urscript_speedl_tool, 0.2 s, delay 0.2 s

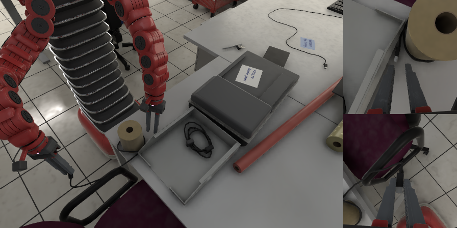R -336 666 255, 32 93 -20, -94 33 3, 14. L -63 686 438, -9 95 -31, -96 1 29, 20. Camera 730, 2 80 60, 100 -2 0

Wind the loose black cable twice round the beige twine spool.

speedl(in_tool([0.000, -0.001, 0.000, 0.00, 0.00, 0.00]), a=5) # right
rq_move(255) # right
speedl(in_tool([0.103, 0.053, -0.082, 0.09, -0.04, -0.25]), a=5) # left
rq_move(115) # left
